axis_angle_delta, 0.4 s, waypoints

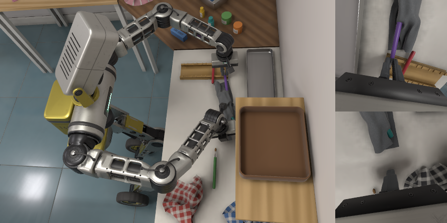R 550 -19 26, 26 5 -96, 96 9 27, 0. L 527 293 49, 0 0 -100, -100 -8 0, 9. Base. Camera 549 -502 1222, -20 44 -88, 98 10 -17

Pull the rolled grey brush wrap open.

right position: -0.5 5.0 1.5; rotation: -0.21 0.98 -0.04 9.0; gripper: 0.2
left position: 0.0 0.0 0.0; rotation: 0.33 0.23 0.92 0.4; gripper: 0.7
base: 0.0 0.0 0.0
